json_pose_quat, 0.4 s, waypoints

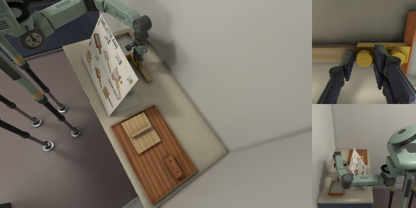R 678 -279 56, 0 0 -100, 10 100 0, 32. Base. Camera 262 -801 824, 38 26 -89, 79 -59 17
{"arm": {"position": [0.678, -0.279, 0.056], "rotation": [0.000, -0.048, -0.999, -0.001], "gripper": 0.032}, "base": [0.000, 0.000, 0.000]}

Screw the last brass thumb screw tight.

{"arm": {"position": [0.678, -0.280, 0.056], "rotation": [0.001, 0.406, -0.914, -0.001]}}
